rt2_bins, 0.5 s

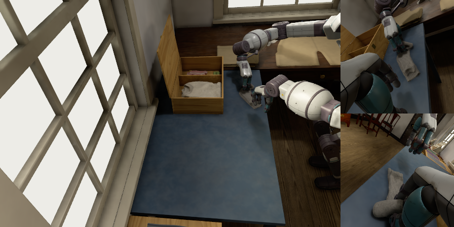R 668 -60 27, -2 15 -99, -8 99 15, 9, tips 21 39 153, 30 68 155, 6 68 154. L 606 215 109, 0 0 -100, -47 88 0, 50, tips 21 -23 153, 30 -94 154, 5 -93 154. Base. Camera 829 1408 1156, 18 -72 -67, -98 -14 -11

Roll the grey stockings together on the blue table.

0 127 135 133 76 124 137 242 128 128 128 128 128 128 128 128 128 128 128 128 128 128 128 147 128 128 128 128 128 128 128 128 128 128 128 128
